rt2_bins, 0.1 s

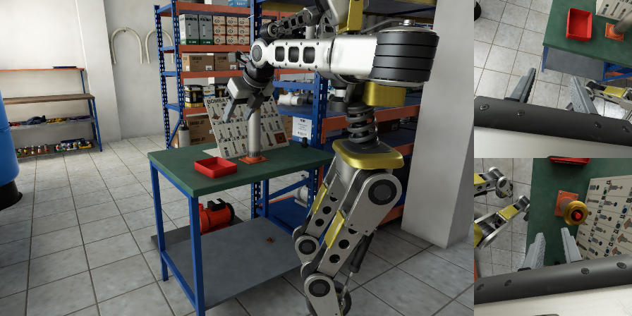R 276 -290 339, 6 10 -99, 85 -53 0, 28. L 373 192 286, 37 -53 -77, -82 -57 0, 56. Base. Camera 330 1021 426, 5 -95 -30, -100 -5 -2

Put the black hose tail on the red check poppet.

0 128 128 128 128 128 128 190 128 128 128 128 128 128 126 128 128 120
